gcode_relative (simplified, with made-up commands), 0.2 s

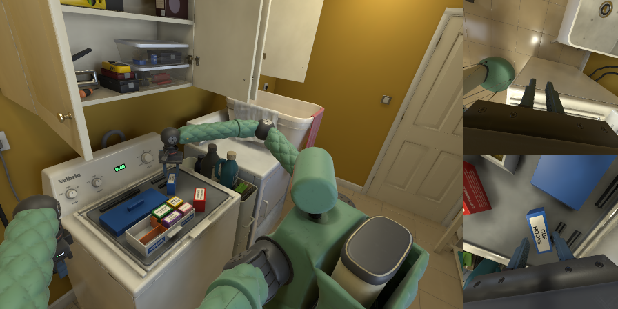R 741 155 105, 0 0 -100, 55 84 0, 47. L 415 656 148, 0 0 -100, 96 28 0, 20. Base. Camera -169 602 785, 64 -60 -48, -64 -77 10

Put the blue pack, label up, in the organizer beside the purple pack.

T1 G91 G1 X1.1 Y-0.6 Z-8.5
